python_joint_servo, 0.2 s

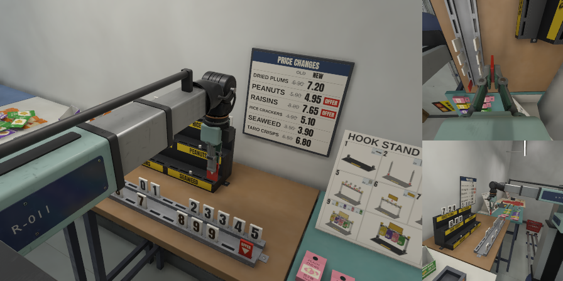R joints 92 93 111 110 0 -93 -92, 22 -678 168, 0 0 -100, -1 -100 0, 5. Torso joints 689. Base. Camera -296 -53 612, 41 -78 -46, -87 -49 5
arm.servo_j([1.612, 1.625, 0.111, 0.110, -0.003, -1.627, -1.605])
arm.gripper.move(0.005)
torso.move(0.689)
base.move(0.000, 0.000, 0.000)

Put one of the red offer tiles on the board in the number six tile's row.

arm.servo_j([1.528, 1.630, 0.133, 0.132, 0.002, -1.630, -1.520])
arm.gripper.move(0.000)
